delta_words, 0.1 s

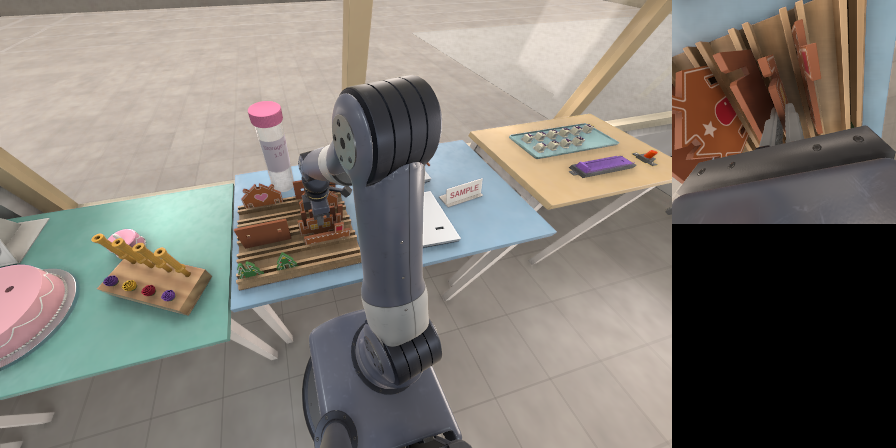R -53 584 457, 0 100 -1, 24 -1 -97, 8. Base. Head -14 53. Camera 668, 0 80 60, 100 0 0

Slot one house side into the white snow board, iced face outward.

R up 10 away 1 tipaway 0 close 3 B500500500
